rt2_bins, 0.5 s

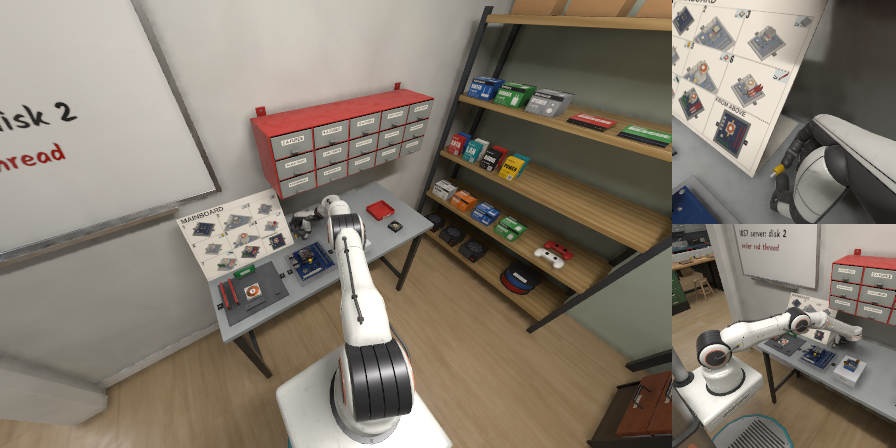R 819 -138 -8, -8 41 -91, 97 26 3, 2, tips 24 48 155, 26 81 157, 9 62 97, -14 58 86, -30 57 77. Base. Camera 13 112 881, 61 -37 -70, -52 -85 0

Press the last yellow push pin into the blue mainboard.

0 127 127 129 128 128 107 255 128 128 128 128 128 128 128 128 128 128 128 128 128 128 128 128 128 128
